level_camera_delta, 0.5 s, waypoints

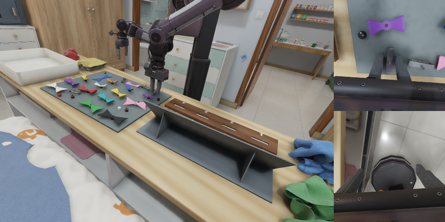R -297 322 1231, 0 100 0, 23 0 97, 110. L -19 352 749, 0 100 0, -84 0 54, 25. Base. Camera 1157, 6 53 85, 99 -12 0

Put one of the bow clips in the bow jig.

R500500500 L500500500500500500482 B500500500
